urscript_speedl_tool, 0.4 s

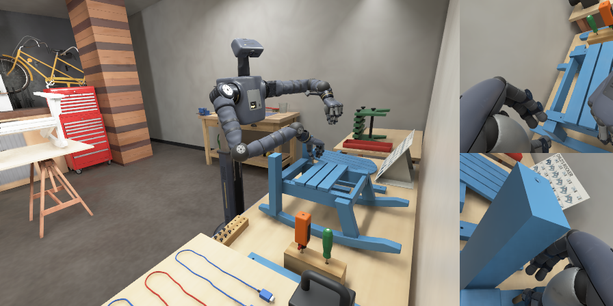R 441 424 1176, 16 98 6, 93 -17 33, 16, tips 15 32 124, 23 62 126, 6 63 125, -10 40 66, -21 39 59. L 527 242 1198, 2 98 -18, -8 18 98, 16, tips 15 -31 124, 24 -62 125, 6 -62 125, -10 -40 66, -21 -39 60. Base. Camera 664, -2 30 95, 100 7 0

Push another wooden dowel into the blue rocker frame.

speedl(in_tool([0.000, -0.009, 0.053, 0.00, 0.00, 0.00]), a=5) # right
rq_move(211) # right
set_thumb([0.000, 0.000, 0.000]) # right
set_index([0.000, 0.000, 0.000]) # right
set_middle([0.000, 0.000, 0.000]) # right
set_ring([0.000, 0.000, 0.000]) # right
set_little([0.000, 0.000, 0.000]) # right
speedl(in_tool([0.000, 0.000, 0.000, 0.00, 0.00, 0.00]), a=5) # left
rq_move(212) # left
set_thumb([0.000, 0.000, 0.000]) # left
set_index([0.000, 0.000, 0.000]) # left
set_middle([0.000, 0.000, 0.000]) # left
set_ring([0.000, 0.000, 0.000]) # left
set_little([0.000, 0.000, 0.000]) # left
set_base([0.000, 0.000, -0.002])
